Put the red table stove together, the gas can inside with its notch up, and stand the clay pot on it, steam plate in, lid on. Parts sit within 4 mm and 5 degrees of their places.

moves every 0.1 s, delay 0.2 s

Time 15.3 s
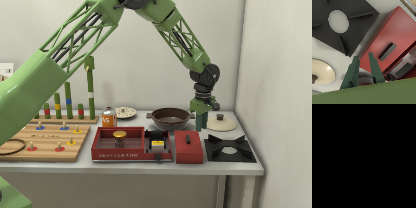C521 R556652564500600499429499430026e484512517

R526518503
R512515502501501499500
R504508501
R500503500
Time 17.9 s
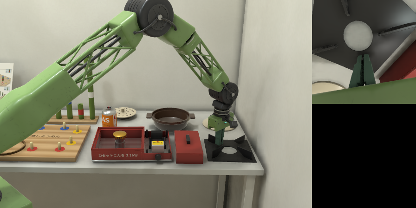C521 R570669565499600500425500434004e496529520

R496453500
R479453500
R461465499500499500500
R447481500
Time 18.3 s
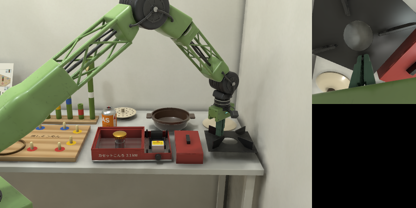C521 R568653565500600500426500433004e488517517

R440492499499499500500
R437497499499498500500
R436498499
R437498499
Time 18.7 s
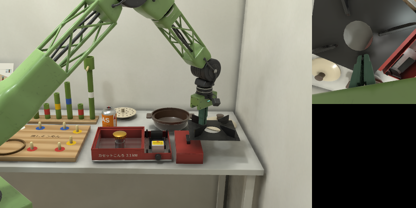C521 R544646565500600500427500432004e473502517

R437498499499499501500
R436498499500498501500
R436498499500498500500
R437498499
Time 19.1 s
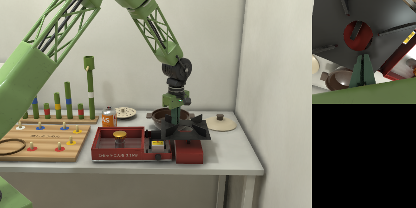C521 R516646565500600500428500431004e458492518

R437498499499499500500
R437498499499498500500
R437497500
R438498499
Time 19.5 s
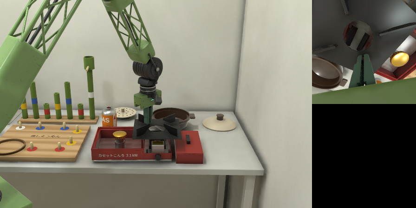C521 R488645565500600500429500429004e443484520

R442499499500499501500
R457502499
R473506500
R487507500499500500500
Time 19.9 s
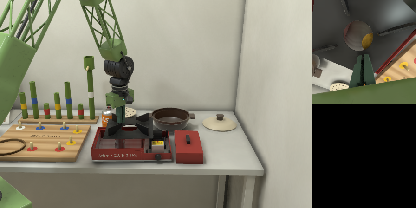C521 R462645565500600500431500428004e429479522

R496504501
R500501500
hold
hold
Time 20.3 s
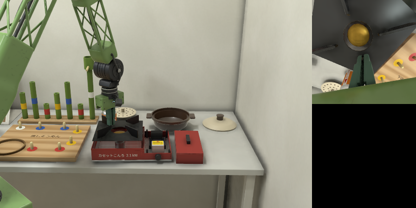C521 R457647565500600500431500428004e429480524

R501505500
R501510500
R501514500
R500514499
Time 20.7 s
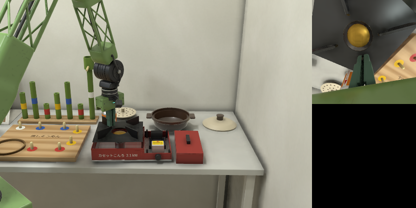C521 R458650565500600500431500428004e430481526

R500513499
R500509500
R500505500
R500504500500500500513
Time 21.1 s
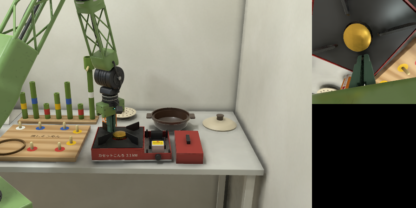C521 R458656564500600500431500428004e433485530

hold
hold
hold
hold
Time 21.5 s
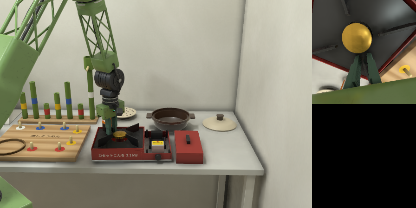C521 R458657564500600500431500428019e433486531

hold
R500493500
R500485501500500501540
R501476506501499505540
R503472512502498510540
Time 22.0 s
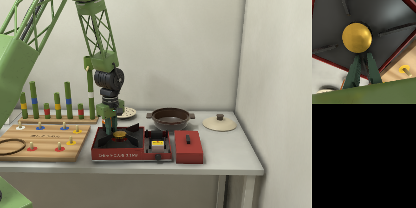C521 R458655565500600500431500428019e432483528

R503478518504498514540
R503488523506498517540
R504494526508498518528
R504492526512498519500
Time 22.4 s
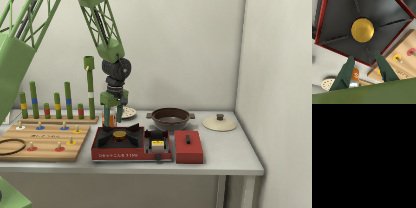C521 R459645571483599504433492426069e435482524

R503491527516498521500
R504491529519499521500
R504490534524500520500
R504491537527500518500
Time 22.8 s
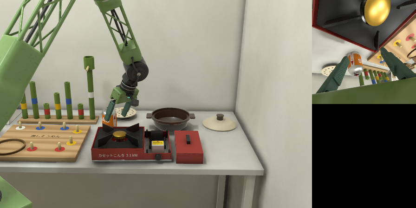C521 R460641583456587521439488422090e448489524

R499500532520500512500
R492508524509500505500
R490509514
R495506506
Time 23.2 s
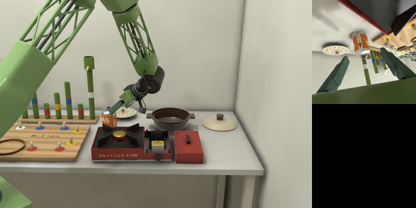C521 R460639597439565545441500419090e457498529

R498504502500501501500
hold
hold
R500499499
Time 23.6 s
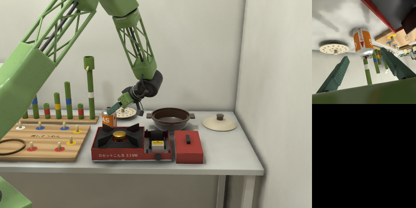C521 R458641600439564546440500420090e458499531

hold
hold
R495505503
R491510507
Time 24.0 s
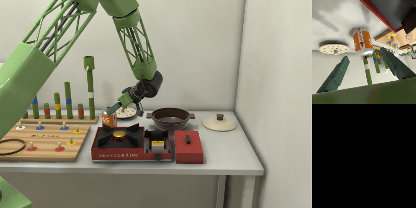C521 R458641600439564546440500420090e458499531

R486515511
R483516512500499500500
R482517512
R485516511
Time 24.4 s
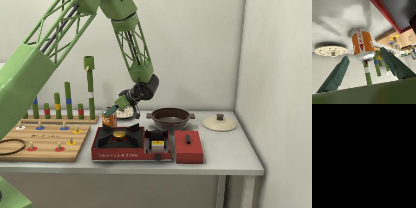C521 R453647604438564545441500420090e456503537

R490511508
R494506504
R497502501
hold
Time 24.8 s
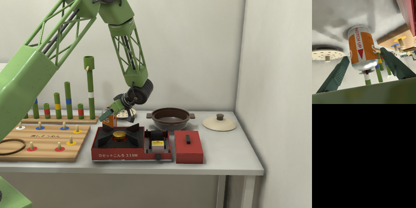C521 R448652607438564545441500419090e455506542

R500500500
R501500500500500500462
hold
R500500500
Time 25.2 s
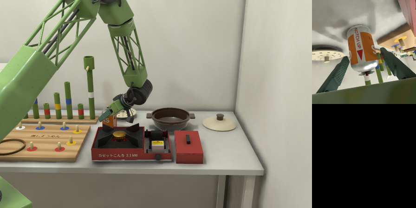C521 R448652607438564545441500419086e455506542

hold
hold
hold
hold
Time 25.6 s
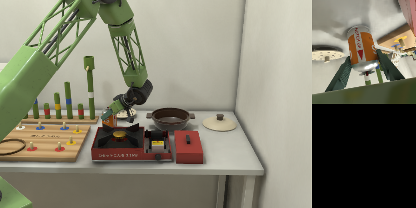C521 R448652607438564545441500419065e455506542

hold
R500493500
R500484499500498499500
R500469497497491495500
R501459495494483490500
R506462489494478485500
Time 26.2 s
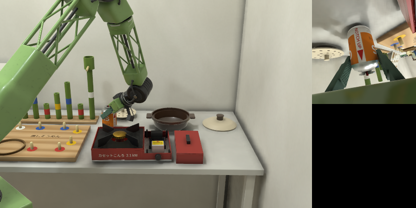C521 R448647607438566543443500418065e451501539

R512472484494475483500
R519481479494473481500
R527489473496470479500
R534496469499468477500
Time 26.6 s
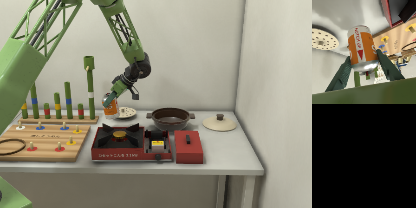C521 R451633601445582516474501403065e440491533

R537500469501467476500
R536501470504467476500
R536503473507468477500
R535502474510468478500
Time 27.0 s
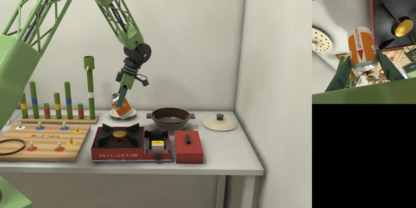C521 R466632588474596495522501403065e435484528

R535502476512467480500
R529501480512471483500
R522500486510479488500
R515500490508484492500
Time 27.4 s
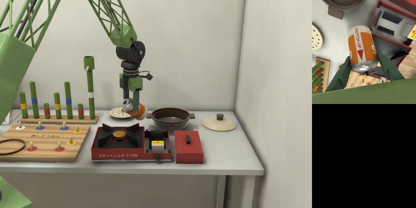C521 R481633577505600506566502425065e433478517

R513501491507487494500
R511500493506489495500
R509500494506491496500
R507501495505493497500
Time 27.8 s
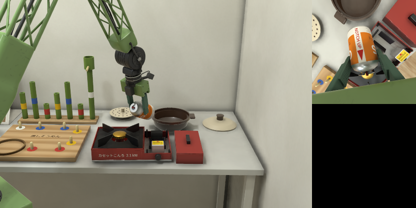C521 R487633573513597520582501442065e435476512

R506501495504493497500
R505501496504494498500
R505501496504494498500
R505501497503494498500
